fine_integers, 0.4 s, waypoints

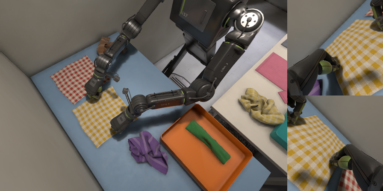R 646 -107 17, 4 1 -100, 98 18 4, 0, tips 15 46 125, 26 47 125, 5 49 126, -11 43 56, -22 42 51. L 653 110 17, 3 -1 -100, -99 17 -3, 0, tips 16 -44 125, 24 -48 125, 6 -47 125, -10 -43 56, -22 -42 51. Base. Camera 745 349 830, -34 -32 -88, -76 65 5
64558,-10733,1711,19933,23902,509,0,1528,4634,12481,2600,4749,12480,525,4906,12571,-1053,4254,5599,-2202,4183,5091,65312,11033,1726,-20130,23888,-335,0,1554,-4434,12525,2437,-4850,12511,606,-4656,12538,-1004,-4303,5591,-2188,-4185,5085,0,0,0

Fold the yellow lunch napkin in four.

64799,-10710,2655,19930,23896,549,0,1678,6552,11740,2107,3818,12140,533,4018,12102,-1075,4277,5573,-2129,4094,5145,65557,11048,2668,-20124,23876,-367,0,1696,-6459,11773,2064,-3861,12151,559,-3865,12107,-1016,-4329,5575,-2151,-4185,5079,4,-3,0
